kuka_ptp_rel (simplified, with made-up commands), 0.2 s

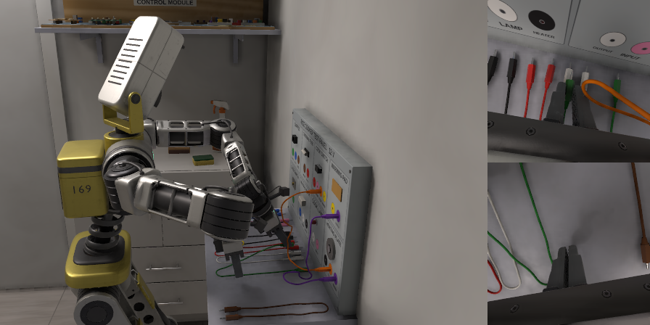R joints 99 56 -120 140 -115 73 -85, 314 -193 35, 19 -3 -98, -12 -99 0, 3. L joints 90 0 -108 90 52 -71 96, 485 -86 45, 57 -8 -82, -12 -99 1, 11. Torso joints 420. Base. Camera 91 -1164 685, 22 92 -32, 97 -23 1

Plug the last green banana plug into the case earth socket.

R: PTP_REL {A1 -1.26, A2 -6.58, A3 2.02, A4 -3.61, A5 -3.13, A6 0.92, A7 4.23}
R: GRIP(6.3)
L: PTP_REL {A1 1.14, A2 4.92, A3 0.02, A4 6.18, A5 -0.74, A6 -0.87, A7 0.83}
L: GRIP(0.0)
